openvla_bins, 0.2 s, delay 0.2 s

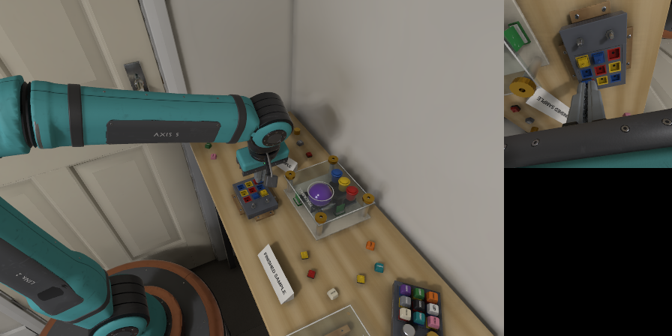R 20 22 786, -4 50 86, -92 31 -22, 3. Camera 632, -7 -71 -70

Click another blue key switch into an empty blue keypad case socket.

129 132 131 128 128 128 1
